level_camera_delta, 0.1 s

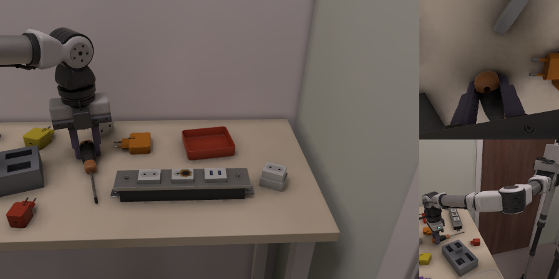R -251 460 687, 0 100 0, 94 0 34, 29. Base. Camera 474, 1 53 85, 100 -2 0

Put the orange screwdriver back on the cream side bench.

R500500500500500500516 B500500500
